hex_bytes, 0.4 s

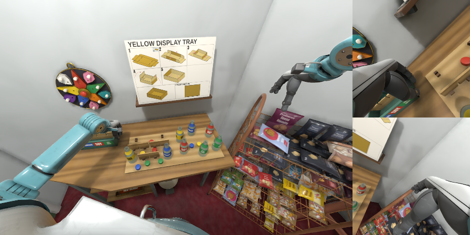R 385 256 366, 0 100 0, 26 0 96, 96, tips 15 -12 123, 21 106 124, 4 106 125. L -324 537 406, 0 100 -6, 16 -6 -99, 18, tips 15 -31 125, 21 -63 125, 4 -63 125. Base. Camera 651, 0 70 72, 100 0 0

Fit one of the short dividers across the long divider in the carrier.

800800800800800800000800800800800800800800800800AFC95C8DC78C80B7E2D1D800800800800800800800800800800800800
